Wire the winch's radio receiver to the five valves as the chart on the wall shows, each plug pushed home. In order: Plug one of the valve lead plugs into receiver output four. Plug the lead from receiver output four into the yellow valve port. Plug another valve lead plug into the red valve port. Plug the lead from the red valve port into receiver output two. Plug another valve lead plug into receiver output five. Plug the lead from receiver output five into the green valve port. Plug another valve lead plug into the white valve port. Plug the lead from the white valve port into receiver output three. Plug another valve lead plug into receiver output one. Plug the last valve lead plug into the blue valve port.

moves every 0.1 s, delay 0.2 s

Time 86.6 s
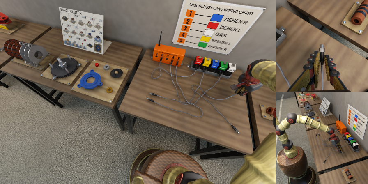C559 R656656343541590514533500406012e571545259

R500499521500481502500
R501498521499481502500
R501498521499481501500
R500500521499480501500
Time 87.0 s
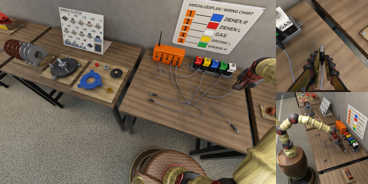C559 R657657353533591524558500419012e575546262

R500501521499480501500
R501501521499481501500
R501503520498481502500
R502505520498482501500
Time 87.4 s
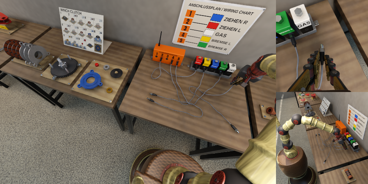C559 R657657363523592530580500439012e580549267

R503507519499484501500
R502510516499488501500
R502511513499492500500
R501509509
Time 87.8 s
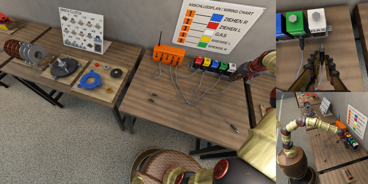C559 R658660372512594532593501463012e587555274

R501506505
R500502501
R499499499501500500500
R499498499
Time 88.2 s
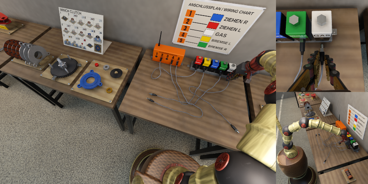C559 R659665376510594532595501469012e590559278

hold
hold
hold
R501498503499500500500
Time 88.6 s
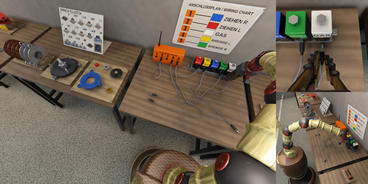C559 R659665376510594533595501469012e590559278

R502497506498500501500
R502498507498500501500
R502498506
R501498505
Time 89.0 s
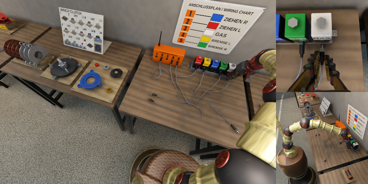C559 R660665378509595531595501469012e591560280

R501497505
R501497506
R502497507
R502497508502500499500
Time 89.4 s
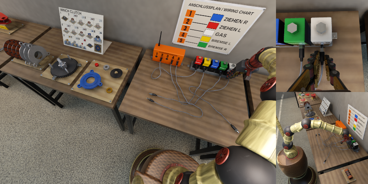C559 R661665380508595530595501469012e592562282

R502496509503500499500
R502495510504500498500
R503495512505500498500
hold
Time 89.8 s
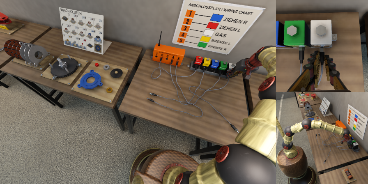C559 R662665383508595530595501469012e594564285

hold
hold
R500497503502500499500
R499498500500500500512
R498498499
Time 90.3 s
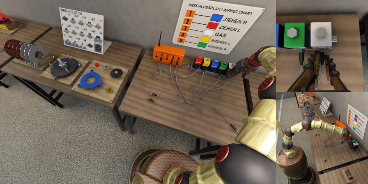C559 R662665384509595531595501469012e594564285

hold
hold
hold
hold
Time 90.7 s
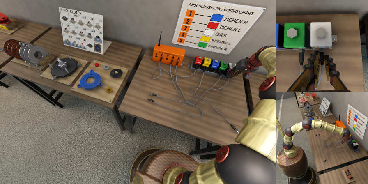C559 R662665383509595530595501469013e593563284

hold
hold
hold
R499494497
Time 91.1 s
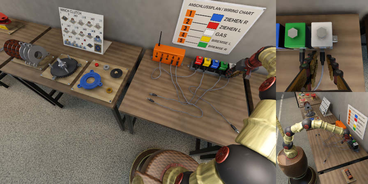C559 R662665382509595531595501469024e593563283

R498489495
R497482493501502500500
R496479490501504500500
R496478487501508500500
